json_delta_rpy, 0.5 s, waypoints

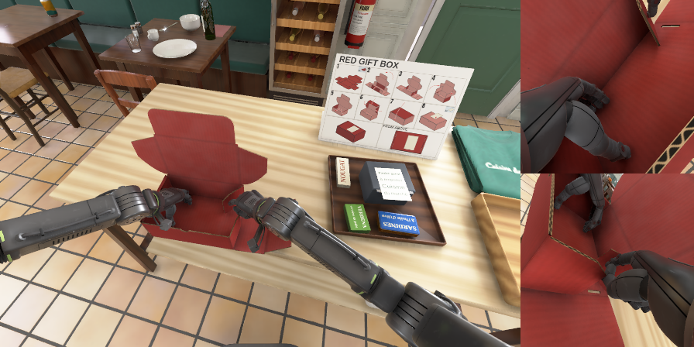R 474 40 824, 23 7 -97, 69 69 22, 0, tips 28 66 80, 25 91 103, 5 33 54, -8 32 49, -18 31 46. L 497 234 795, 2 0 -100, -91 40 -2, 66, tips 12 0 105, 17 -78 106, 3 -79 105, -10 -79 102, -23 -80 90. Base. Head 0 50. Camera 127 -1 1418, 64 0 -77, 0 -100 0

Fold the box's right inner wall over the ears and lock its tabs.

{"right": {"position": {"x": 20.3, "y": 26.7, "z": -4.3}, "rotation": {"roll": 2.8, "pitch": -4.5, "yaw": -18.9}, "thumb": {"thumb_x": -0.2, "thumb_y": 0.4, "thumb_z": -0.1}, "index": {"index_x": -0.2, "index_y": 1.3, "index_z": -1.2}, "middle": {"middle_x": 0.0, "middle_y": 0.0, "middle_z": -0.1}, "ring": {"ring_x": 0.0, "ring_y": -0.6, "ring_z": 0.8}, "little": {"little_x": -0.3, "little_y": -0.2, "little_z": -0.3}}, "left": {"position": {"x": -2.2, "y": 1.0, "z": -10.5}, "rotation": {"roll": -0.5, "pitch": -1.0, "yaw": 0.3}, "grip": 0.84, "thumb": {"thumb_x": 8.1, "thumb_y": 1.8, "thumb_z": 0.1}, "index": {"index_x": 0.0, "index_y": 0.2, "index_z": 0.0}, "middle": {"middle_x": 0.0, "middle_y": -0.5, "middle_z": 0.0}, "ring": {"ring_x": 0.0, "ring_y": -0.2, "ring_z": 0.0}, "little": {"little_x": 0.3, "little_y": 0.6, "little_z": 0.5}}}
